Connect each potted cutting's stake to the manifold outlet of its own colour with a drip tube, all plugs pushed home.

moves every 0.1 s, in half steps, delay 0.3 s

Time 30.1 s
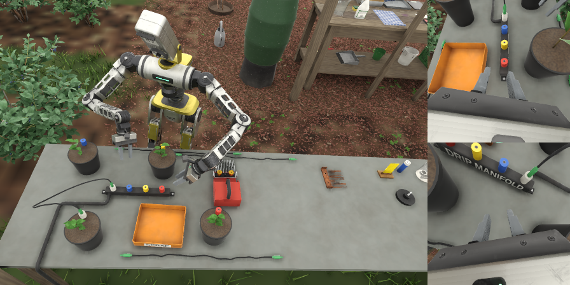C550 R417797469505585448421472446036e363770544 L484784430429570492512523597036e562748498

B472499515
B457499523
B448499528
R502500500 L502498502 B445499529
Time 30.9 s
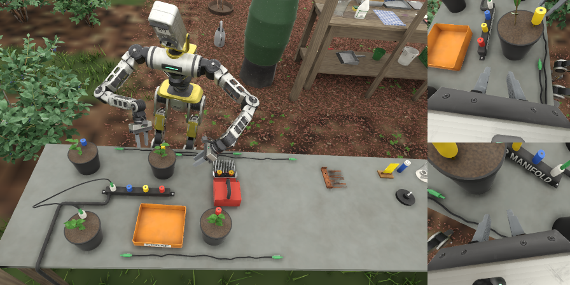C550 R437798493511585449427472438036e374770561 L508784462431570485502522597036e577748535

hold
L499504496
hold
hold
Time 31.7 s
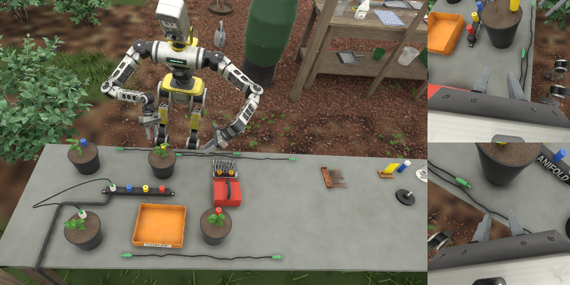C550 R446798506513585449430472434036e380770570 L518785479432570481496523597036e584748556

R459502493510488513500 L544512522505498478500
R444506493514484520500 L559518530506498471500
R439508492517482522500 L566522533506496467500
R439508492519482525500 L566524535507496465500
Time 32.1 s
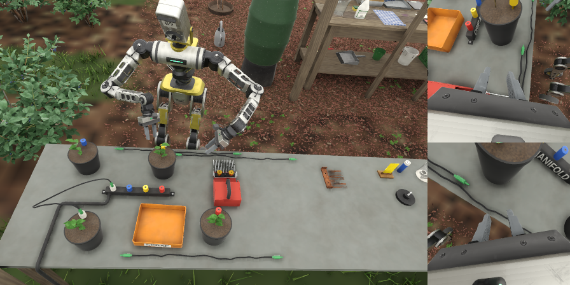C550 R444798506512587452433472432036e379769570 L521785480435573481497522597036e585747557

R439508492519482525500 L564524533509496463500
R441510492519482525500 L563524530509496463500
R442510493519482525500 L561524530507496463500
R446508495519480523500 L557524530507496463500
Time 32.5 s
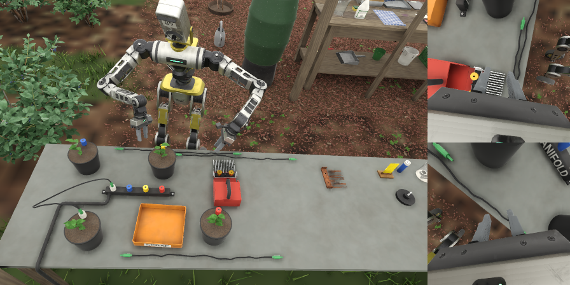C550 R431799504503593464447471420036e376764569 L535790487455588483499518598036e589744562

R450510496519480523500 L553526527509496463500
R452512496519482525500 L549524525509496463500
R456510496519482525500 L545524524507498465500
R458510497519482525500 L541526524507498465500
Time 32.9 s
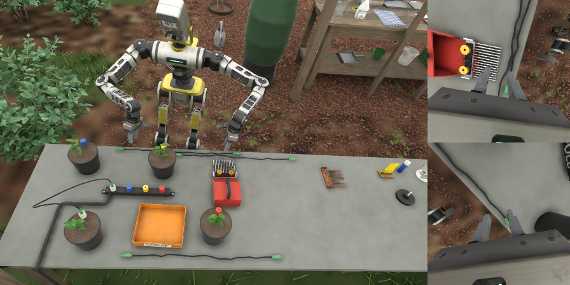C550 R418801502490597478465476410036e375759567 L548795494483598488500512599036e591742565

R460512497517482524500 L540526521507496463500e492498487
R462514497517480524500 L536526519509496463500
R468512500517482522500 L532522516507496465500
R474510501518484520500 L526522514506496469500
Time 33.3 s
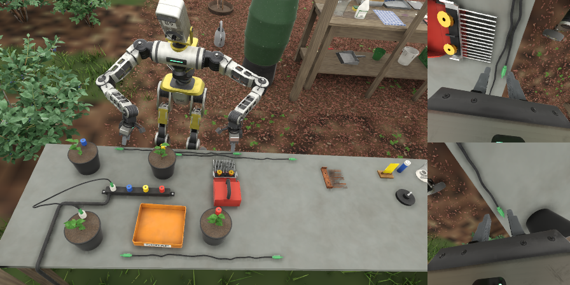C550 R408804502474596490482485403036e378756564 L559801499510599493500507600036e591742564

R480508499512488516500 L519518511505498476500
R488506498507492511500 L511512507504498484500
R494504499
L500502500500500498500
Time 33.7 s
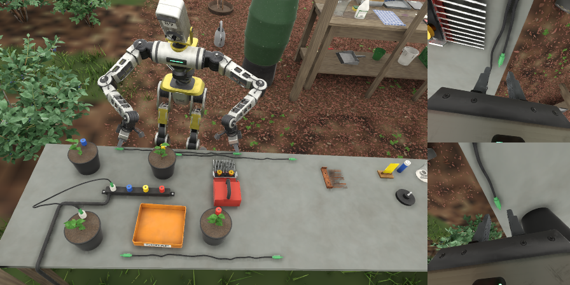C550 R401807501459591498497497400036e381754561 L566806503536593499498502600036e589743561

R500500500500500500500
L500500500
R500502500 L500500500500500500490
R500510502 L498510500
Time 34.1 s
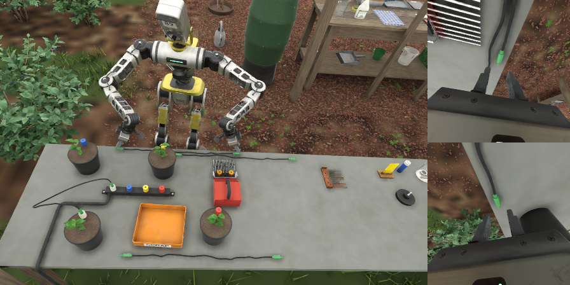C550 R399808501455589499501500400036e382754560 L567808504543590501498500600036e587744559

R498522502 L498522500
R498534502502500500500 L498534502
R500542500 L498542502
R500540500 L498542500500502500500
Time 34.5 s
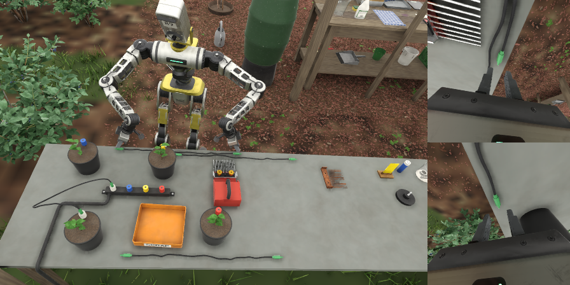C550 R399808501454589499501500400036e382754560 L567808504543590501498500600026e587744559

R500534500 L498534500
R500522500 L500520500
R500512500 L502510498
L500504500
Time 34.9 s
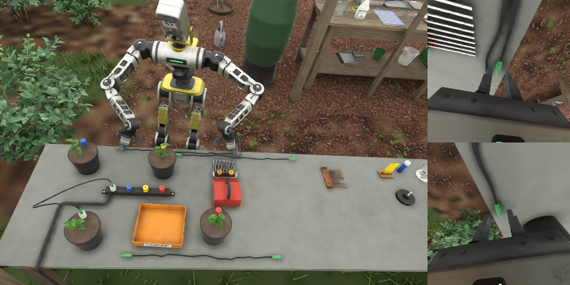C550 R399817501454589500501501400036e384758561 L567817504543590501498500600026e586747558

hold
L500500500
R500500500500500500464 L500500500500500500474
L500500500
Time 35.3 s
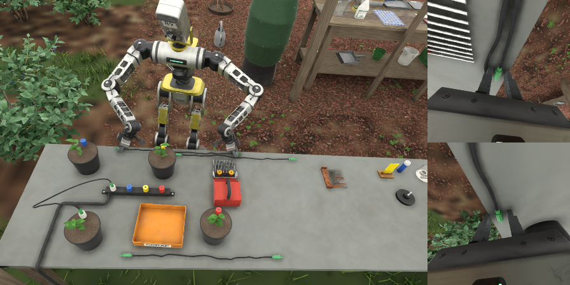C550 R399820501454589500501501400036e385759561 L567820504543590501499500600026e585748558

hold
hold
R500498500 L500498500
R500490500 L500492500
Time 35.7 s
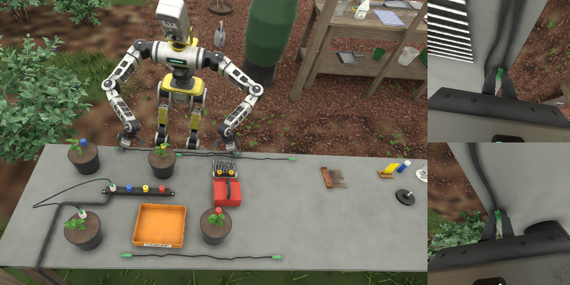C550 R399820501454589500501501400012e385759561 L567820504543590501499500600012e585748558

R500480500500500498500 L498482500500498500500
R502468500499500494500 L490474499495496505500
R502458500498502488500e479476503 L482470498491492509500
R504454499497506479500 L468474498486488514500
